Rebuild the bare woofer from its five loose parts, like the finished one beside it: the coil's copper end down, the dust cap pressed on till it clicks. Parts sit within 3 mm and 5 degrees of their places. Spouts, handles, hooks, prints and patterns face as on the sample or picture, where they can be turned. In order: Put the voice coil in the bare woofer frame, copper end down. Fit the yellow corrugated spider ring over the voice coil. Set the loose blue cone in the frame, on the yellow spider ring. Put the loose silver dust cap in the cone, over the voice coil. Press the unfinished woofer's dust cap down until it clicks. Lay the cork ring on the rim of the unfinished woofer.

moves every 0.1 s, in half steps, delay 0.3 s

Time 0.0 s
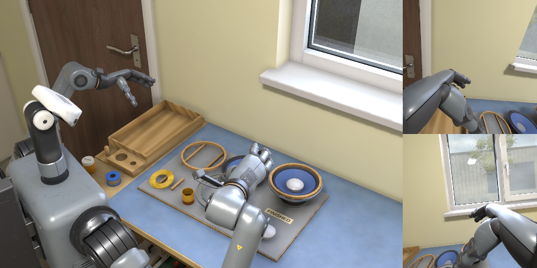C537 R519704499486556582580457543096t517487622i529606624m506607625r482607621e488770420 L442725623574564480461517410096t517513622i529394624m506393625r482393621e342766586

hold
R500496500 L500496500
R500482500e500482500 L500482500e500482500
R500466500e498466499 L500466500e500466500
R498454499e503454499 L498452499e501454503
R498448499e509450500 L498448499e501452507
R500454500e504456500 L500454500e501456503
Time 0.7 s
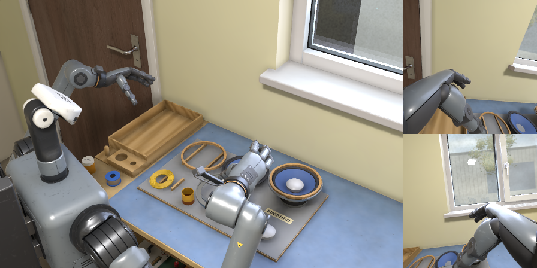C537 R519699499486556582580457543096t517487622i529606624m506607625r482607621e488766420 L442720623574564480461517410096t517513622i529394624m506393625r482393621e343762586

R502460501e498460499 L502460501e500460500
R500460500e498460499 L500462500e501460498
R500460500e500460500 L500460500e500460500
R498464499e496466500 L500464500e499464497
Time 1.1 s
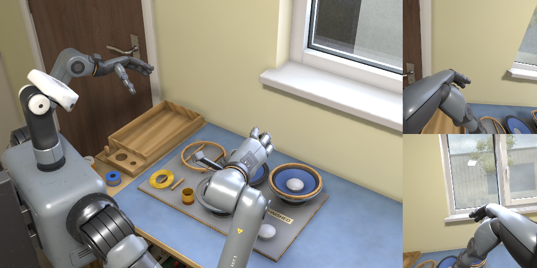C537 R520689499486556582580457543096t517487622i529606624m506607625r482607621e489756419 L442710623574564480461517410096t517513622i529394624m506393625r482393621e343752587

R500476500e488476501 L500476500e497472492
hold
hold
hold
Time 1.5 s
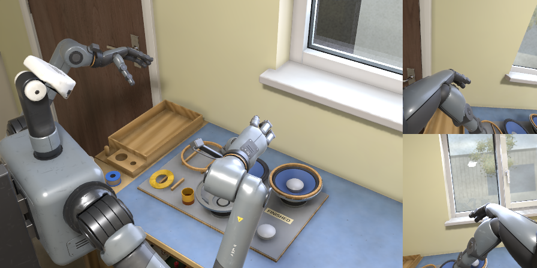C537 R519682499486556582580457543096t517487622i529606624m506607625r482607621e488749419 L442703623574564480461517410096t517513622i529394624m506393625r482393621e343745586

hold
hold
B497500500
B486500500
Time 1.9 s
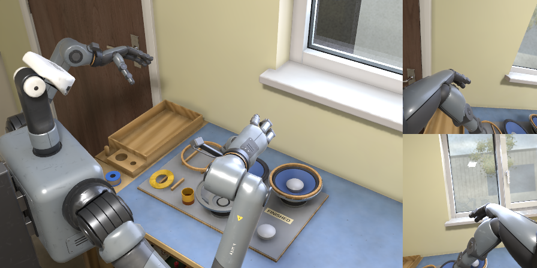C537 R519683499486556582580457543096t517487622i529606623m506607625r482607621e488749419 L442704623574564480461517410096t517513622i529394624m506393625r482393621e342745586

B472500500
B463500500
B465500500
B478500500
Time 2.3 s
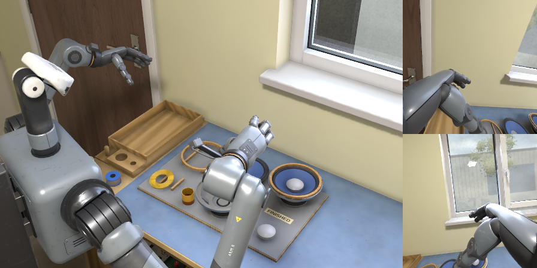C537 R516683497486556582580458543096t517487622i529606623m506607625r482607621e483749416 L439704620574564479461516410096t517513622i529394623m506393625r482393621e338744582

hold
hold
hold
hold
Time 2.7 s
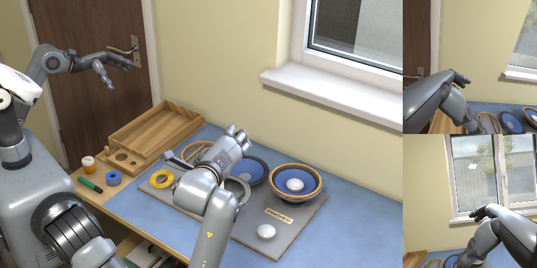C537 R505682488487555582579456542096t517487622i529606623m506607625r482607621e475749410 L427703612575563480461517410096t517513622i529394623m506393625r482393621e329744576

hold
hold
hold
hold
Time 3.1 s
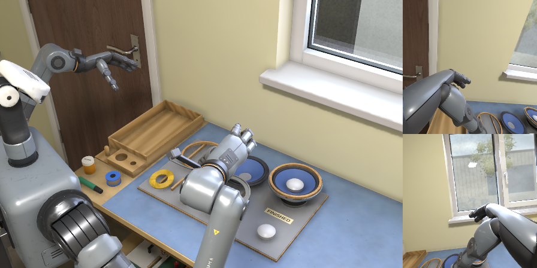C537 R507682489486556582579457543096t517487622i529606623m506607625r482607621e475749410 L429703613574564480461517410096t517513622i529394623m506393625r482393621e330744576

hold
R493496501503498504500
R488494505505494507500
R486492511507490513500e503498499
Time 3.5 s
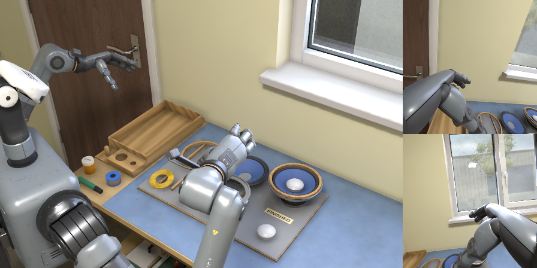C537 R507683490486556582580457543096t517487622i529606623m506607625r482607621e475749410 L430704613574564480461517410096t517513622i529394623m506393625r482393621e330744576

R481488515511484519500e504494497
R476482517514480525500e504494500
R469476516516476531500e505496503
R467472517518474539500e507496504
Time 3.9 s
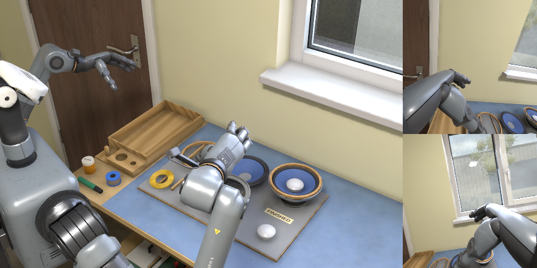C537 R503681492475549583580462546096t517487622i529606623m506607625r482607621e476748410 L429703613574564480461517410096t517513622i529394623m506393625r482393621e330744576

R466466514519470546500e510496503
R469460511520466553500e510494503
R476456508518464561500e509492505
R485452503516462569500e510492507
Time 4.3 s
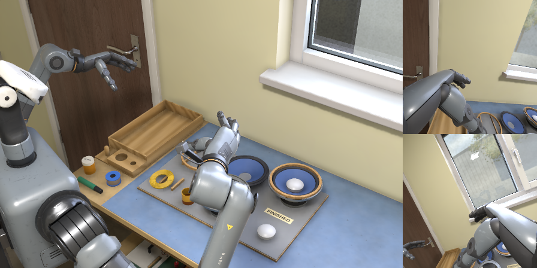C537 R494672496444523579577481560096t517487622i529606623m506607625r482607621e478747411 L429703613574564480461517410096t517513622i529394623m506393625r482393621e330745576

R496448500517460576500e509492505
R512446499513458583500e511492505
R530448498510454590500e512492508
R553452498507452596500e511490505
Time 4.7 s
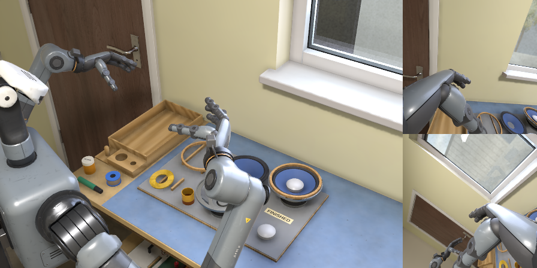C537 R491662496424483563563506578096t517487622i529606623m506607625r482607621e480745412 L429703613574564480461517410096t517513622i529394623m506393625r482393621e330744576

R573460502503452603500e511490505
R595474508499452607500e511490505
R614492518497450611500e511490505
R629512528496448613500e511488505
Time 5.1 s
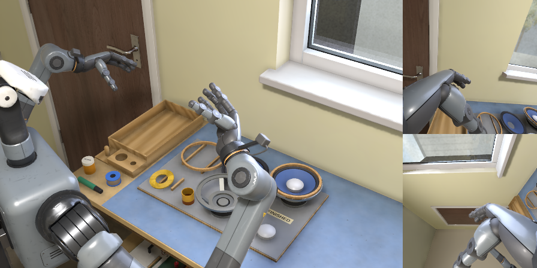C537 R503649495440428535516532593096t517487622i529606623m506607625r482607621e483743413 L429703613574564480461517410096t517513622i529394623m506393625r482393621e330744576

R639538535494448616500e510490503
R645564541493450618500e508490502
R646590548494450621500e510490503
R641616550494452621500e510488503
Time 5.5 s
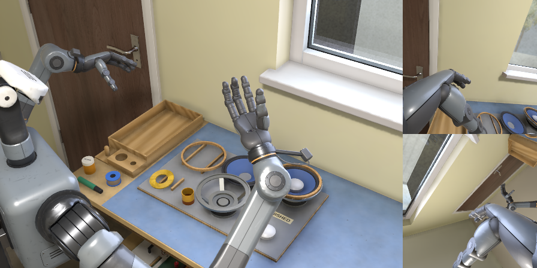C537 R537653502514405527448516584096t517487622i529606623m506607625r482607621e485740414 L429704613574564480461517410096t517513622i529394623m506393625r482393621e330744576

R629626551495462614500e510486503
R616600550490490589500e519474507
R600572551477512562500e526464511
R578562554465518547500e529456510
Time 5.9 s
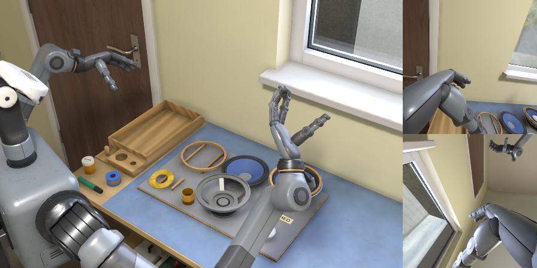C537 R569679513572446543433463565096t517487622i529606623m506607625r482607621e488737415 L429703613574564480461517410096t517513622i529394623m506393625r482393621e330744576

R558568553459514540500e527454509
R539574547455506535500e524454510
R521564533451504526500e519458507
R512534511447504511500e514464503
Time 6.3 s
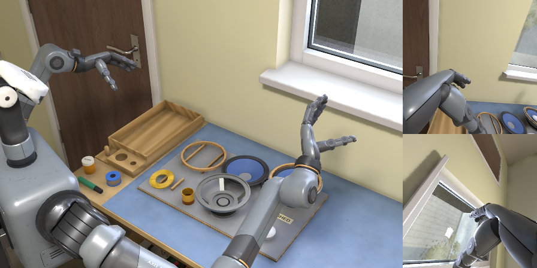C537 R585694522588481543453460579096t517487622i529606623m506607625r482607621e494728418 L429703613574564480461517410096t517513622i529394623m506393625r482393621e330745576

R505512496448502500500e512466499
R501542489454498515500e509468496
R501596480463496542500e506468492
R494624472469498556500e505474491
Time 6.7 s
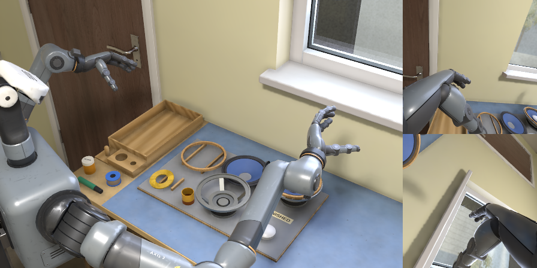C537 R588704526590507542459488590096t517487622i529606623m506607625r482607621e497720419 L429703613574564480461517410096t517513622i529394623m506393625r482393621e330744576

R483616467473498556500e503476490
R477596466476498551500e503480495
R473576466480498544500e501482494
R474564468483500538500e499484493
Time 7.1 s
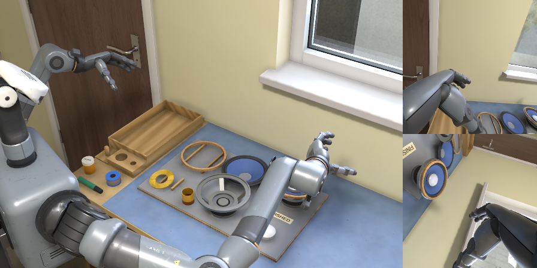C537 R586729520580547537460496592096t517487622i529606623m506607625r482607621e498714417 L430704613574564480461517410096t517513622i529394623m506393625r482393621e330745576

R476550472486500531500e502486496
R481536477490500524500e500490496
R485524481493500519500e501492498
R489514490496500512500e502496501
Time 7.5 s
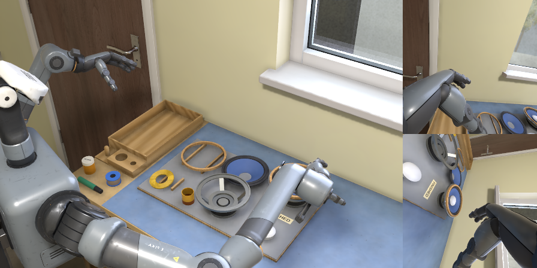C537 R580744513562572530461496592096t517487622i529606623m506607625r482607621e498711416 L429703613574564480461517410096t517513622i529394623m506393625r482393621e330745576

hold
R498502499
R500500500
hold
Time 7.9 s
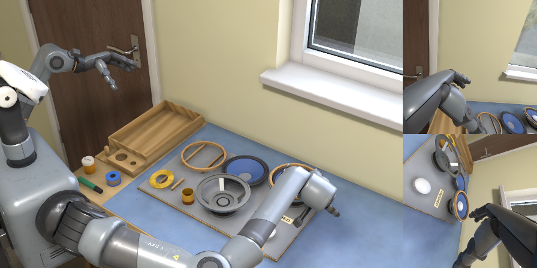C537 R577748510555579527461495592096t517487622i529606623m506607625r482607621e498710415 L429703613574564480461517410096t517513622i529394623m506393625r482393621e330744576

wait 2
Rr501490501
Rr504458495
Rr505436468
Rr504447448
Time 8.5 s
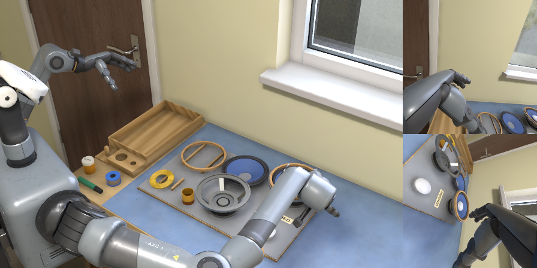C537 R577748510556579527461495592096t517487622i529606623m506607625r482605621e498710415 L429703613574564480461517410096t517513622i529394623m506393625r482393621e330744576

Rr501474453
hold
Rr500500492
Rr500500497
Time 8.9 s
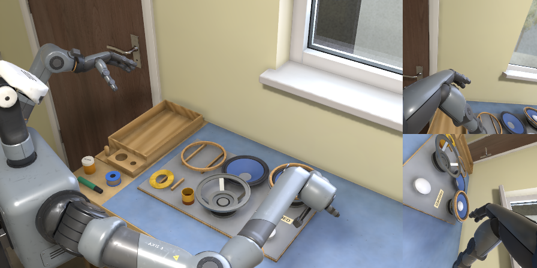C537 R577748510556578527461495592096t517487622i529606623m506607625r487540576e498710415 L429703613574564480461517410096t517513622i529394623m506393625r482393621e330744576

L501500498
L507502495
L519504489497502501500
L531506482493506501500e520500513
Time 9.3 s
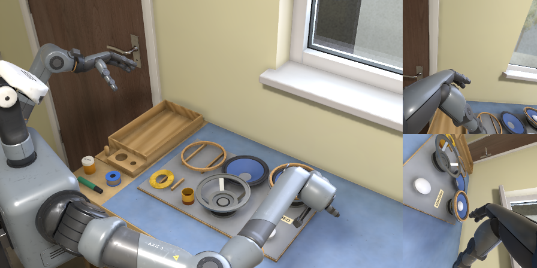C537 R577748510556578527461495592096t517487622i529606623m506607625r487540567e498710415 L430704613574564480461517410096t517513622i529394623m506393625r482393621e330744576

L542510475490508502500e530502516
L553512467491508504500e535500520
L563514456491508504500e540496523
L570516446488510505500e545494526
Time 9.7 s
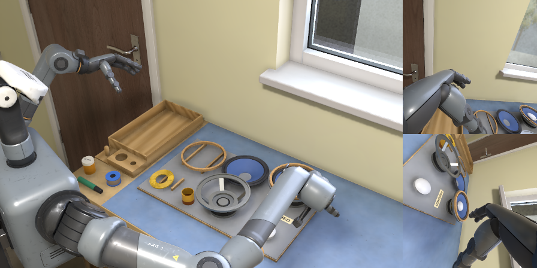C537 R577748510556578527461495592096t517487622i529606623m506607625r487540567e498710415 L436705609573563474457512410096t517513622i529394623m506393625r482393621e334744578

L575518437487512507500e553490527
L578518427490512511500e559486530
L580522419492510512500e561482529
L576524413493510514500
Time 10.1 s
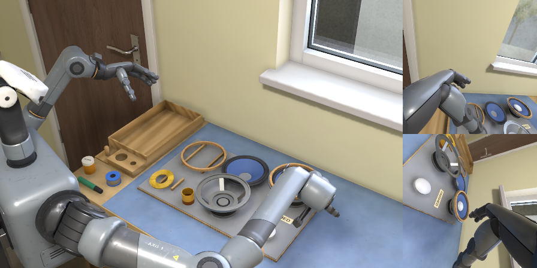C537 R577748510556578527461495592096t517487622i529606623m506607625r487540567e498710415 L453709595566564462449502414096t517513622i529394623m506393625r482393621e344743584

L572528409494510515500
L566532406498508517500e569466527
L560538405503504517500e568458526
L549540408506502519500e568454521
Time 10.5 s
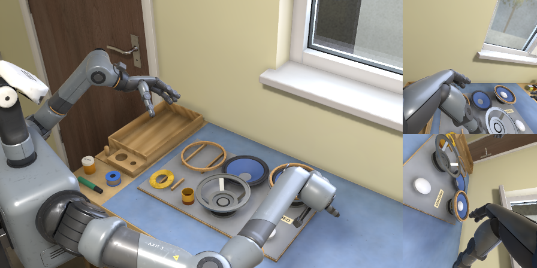C537 R577748510556578527461495592096t517487622i529606623m506607625r487540567e498710415 L468714578557568455444493418096t517513622i529394623m506393625r482393621e358738590

L540544417511500519500e564450519
L531548426514498516500e562446516
L522550439517496515500e557444511
L517550453520494515500e554442510
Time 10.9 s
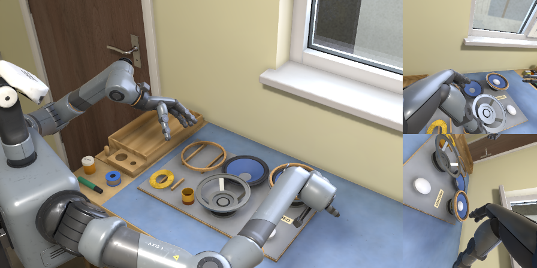C537 R578748510556578527461495592096t517487622i529606623m506607625r487540567e498710415 L479724559546578457444488418096t517513622i529394623m506393625r482393621e373728595

L510550467521490511500e548440507
L506548480523488507500e543440504
L501544494524488506500e538442500
L500538504522488505500e532446499
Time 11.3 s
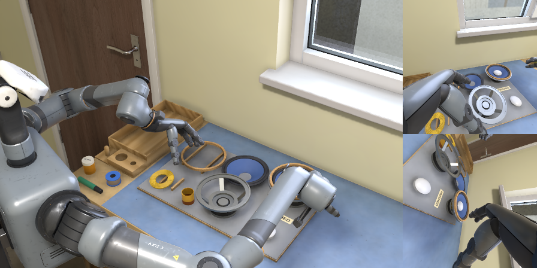C537 R577748510556579527461495592096t517487622i529606623m506607625r487540567e498710415 L483736548540588474451497413096t517513622i529394623m506393625r482393621e385716597

L498532513523490503500e529444497
L496526521522490500500e522448496
L494520524521490499500e517456497
L494514524517490497500e518462496
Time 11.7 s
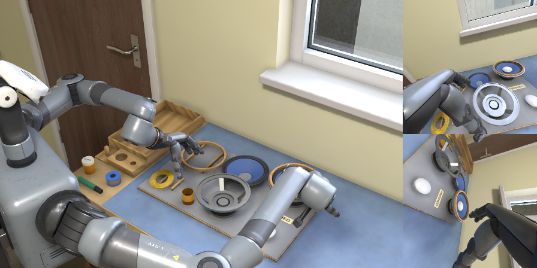C537 R577748510556578527461495592096t517487622i529606623m506607625r487540567e498710415 L483744550539592494458512410096t517513622i529394623m506393625r482393621e393703597

L496510525515492497500e514468494
L498508521513494497500e513474493
L496506516510494498500e506480496
L497502510507496499500e506488496
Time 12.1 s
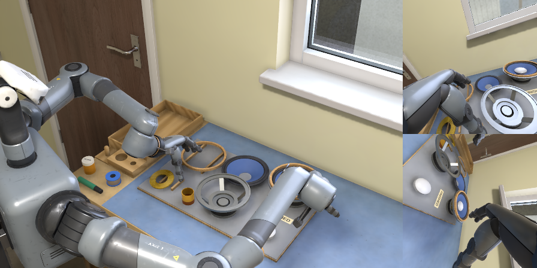C537 R577748510556578527461495592096t517487622i529606623m506607625r487540567e498710415 L482747556541591507464523409096t517513622i529394623m506393625r482393621e396694596

Le503496499
L499500502
hold
hold
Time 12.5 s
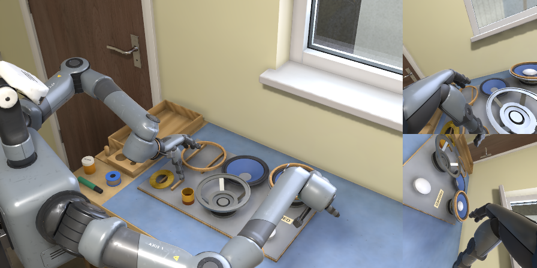C537 R578748510556578527461495592096t517487622i529606623m506607625r487540567e498710415 L482748558542590513467528410096t517513622i529394623m506393625r482393621e397692595

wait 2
Lr501507501
Lr503532498
Lr505561475
Lr504558450
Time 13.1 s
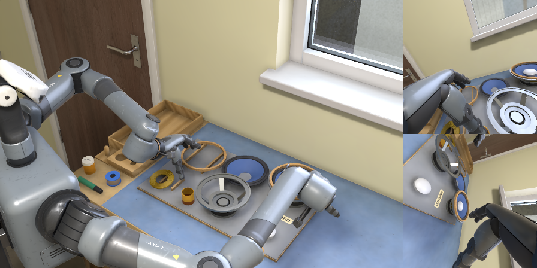C537 R577748510556579527461495592096t517487622i529606623m506607625r487540567e498710415 L482748559541590513467528410096t517513622i529394623m506393625r482394621e397692595

Lr502534453
hold
Lr500501491
Lr500500495
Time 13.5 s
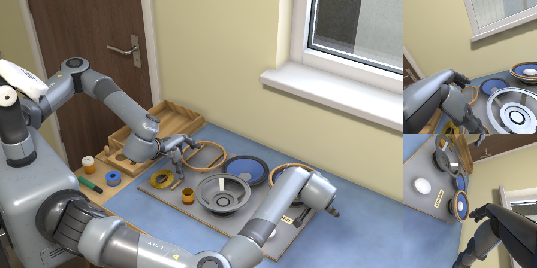C537 R577748510556578527461495592096t517487622i529606623m506607625r487540567e498710415 L482748559541590513467528410096t517513622i529394623m506393625r487460579e397692595

Rt500505501i500496501m500495500 L500504500499500502500t500495501i500504501m500505500r500499495
Rt500510502i499490501m500489500 L500516500498500508500t500490502i499510501m500511500r500499497
Rt500513502i499489501m500488500 L499530497496500516500t500487502i499511501m500512500
Rt500512501i499488500m500488500 L499546497493500523500t500488501i499512500m500512500
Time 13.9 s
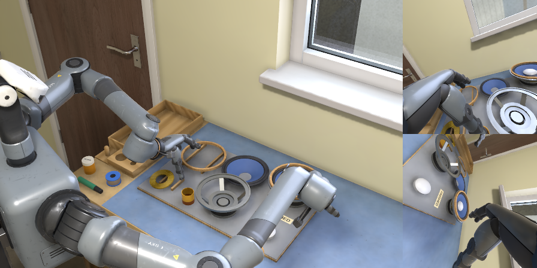C537 R577748510556578527461495592096t517489622i529604624m506605625r487540567e498710415 L482749559540591513467527410096t517511622i529397624m506396625r487460567e397692595

Ri500495500m500495500 L499554497490500529500i499511500m500512500
Ri500495500m500495500 L501558498491500531500i499512500m500512500
Rm500496500 L499558497492500529500i500505500m500505500
Rt500501498m500497500 L500554496490500529500t500498498i500505500m500505500
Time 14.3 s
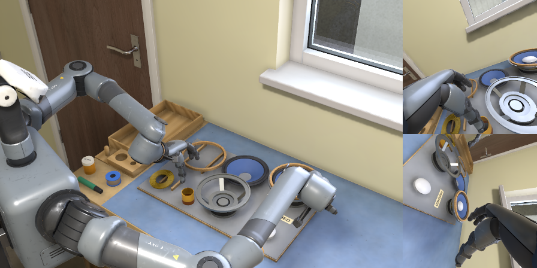C537 R577748510556578527461495592072t517503626i528591625m506592625r487540567e498710415 L481759558523597507463516408069t517497626i527412625m506411625r487460567e400695594

Rt500501500i500496500m500495500r500500499 L500544496492500525500t500492499i500502500
Rt499500500i500499500m500499500 L501532498494502515500t500497500i500503500m500504500r500500499
Rt500503500i500498500m500498500 L500518500498502508500i500501500m500501500r500500499
Rt500501500i500501500m500502500 L498506499498500504500t500497500r500501500
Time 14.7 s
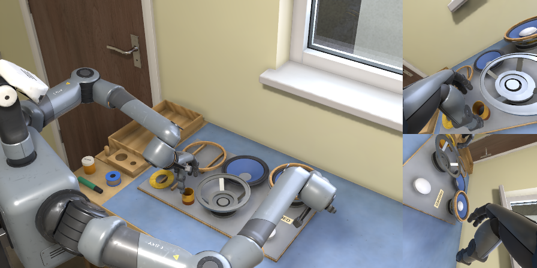C537 R578748510556579527461495592067t517504624i527588625m506587625r487540567e498710415 L481770557503600501461502408058t517492624i527418625m506418625r487460567e405700591

Ri500501500 Lt500491500i500504500m500503500r500500499
Lt500499500i500499500m500499500r500500501
Lt500499500i500500499m500501500
L499500502i500498500m500498500r500500501
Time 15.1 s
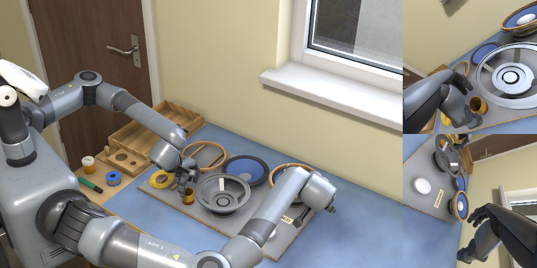C537 R577748510556578527461495592066t517505624i527588625m506588625r487540566e498710415 L481772557500600500461500408051t517488624i527420625m506420625r487460566e405701590

L498504504502500501500
L497508505m500499500
L497508505
L497508505
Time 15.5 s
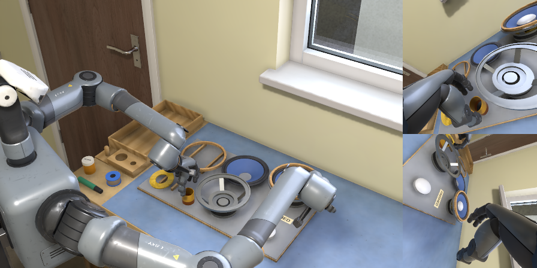C537 R577748510556578527461495592067t517505624i527588625m506589625r487540566e498710415 L480772557500600500461500408054t517489624i527418625m506418625r487460567e405701591

L498510504
L499512502
L500512500
L499510497
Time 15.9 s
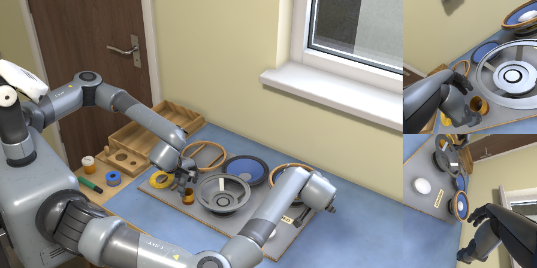C537 R577748510556578527461495592067t517505624i527588625m506589625r487540566e498710415 L480774558500600501461501408054t517489624i527418625m506418625r487460567e405702591

L498510499
L500512500
L500512500
L500510500
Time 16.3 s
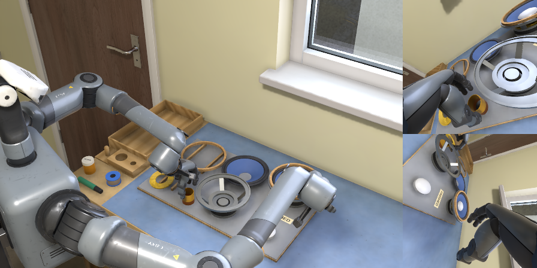C537 R577748510556578527461495592067t517505624i527588625m506589625r487540566e498710415 L480777558500600501461501408054t517489624i527418625m506418625r487460567e405703590

L500508500
L500506500
hold
hold
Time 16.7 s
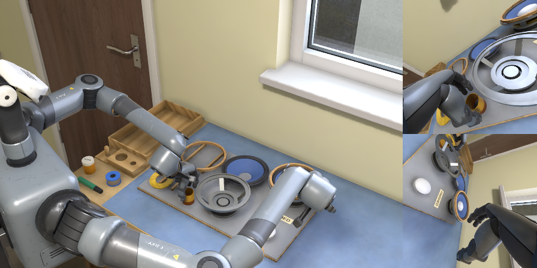C537 R577748510556578527461495592067t517505624i527588625m506589625r487540566e498710415 L480779558500600501461501408054t517489624i527418625m506418625r487460567e405704590

hold
Lt500495500i500505500m500505500
hold
Li500505500m500505500
Lt500496500i500505500m500505500
Lt500496500i499505500m500505500
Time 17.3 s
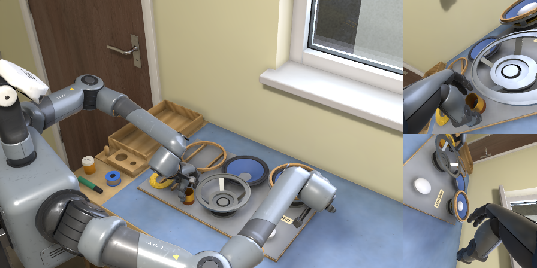C537 R577748510556578527461495592067t517505624i527588625m506589625r487540566e498710415 L480780558500600501461501408047t517486624i526422625m506421625r487460567e405704590

Lt500496500i499505500m500505500
Lt500496500i499505500m500505500
Lt499500500i500501500m500505500
Lt500498500i500501500m500501500
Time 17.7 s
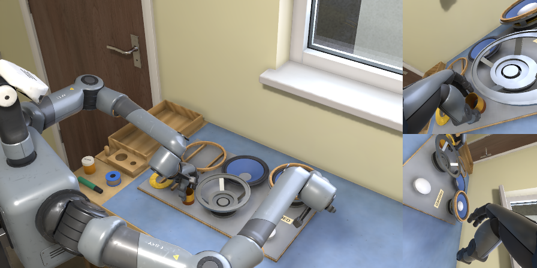C537 R577748510556578527461495592067t517505624i527588625m506589625r487540566e498710415 L480780558500600501461501408038t517482624i526427625m506427625r487460567e405704590

Lt500494499i500503499m500501499r500500499
Lt501489498i500505499m500503499r500500497
Lt501488498i500506499
L500496500m500505498r500500497
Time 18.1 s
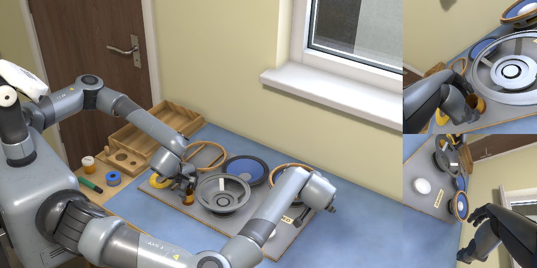C537 R577748510556578527461495592067t517505624i527588625m506589625r487540566e498710415 L480779558500600501461501408037t517482624i526428625m506429625r487460567e405704590

L500486500t501489498i499507499m500506498r500500497
L500468500r500500497
L500448500r500500497
L499432502
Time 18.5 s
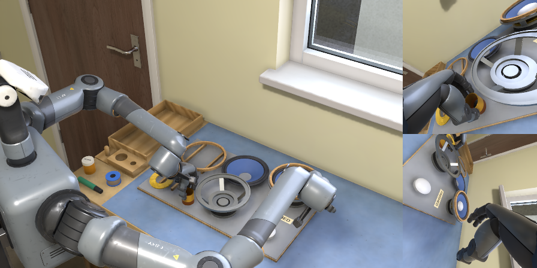C537 R577748510556579527461495592067t517505624i527588625m506589625r487540566e498710415 L480779558500600501461501408034t517480624i526429625m506429625r487460564e405704590

L499418502r500500497
L508420497499502502500
L522438491499506502500
L546462485500512500500r500499498
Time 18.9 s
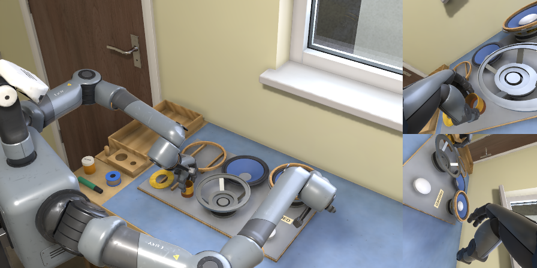C537 R577748510556578527461495592067t517505624i527588625m506589625r487540566e498710415 L480764558500600501461501408034t517480624i526429625m506429624r487460560e404696592

L574484475500518500500
L590498470500522500500
L592502471500524500500r500498499
L579512473498522499500e543520464
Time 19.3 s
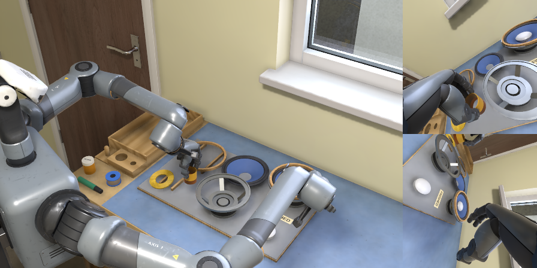C537 R577748510556578527461495592067t517505624i527588625m506589625r487540566e498710415 L487755556500600500455500411034t517480624i526429625m506429624r487459558e409693588

L557530480499516497500
L534548491499510497500
L515556497
L503554499
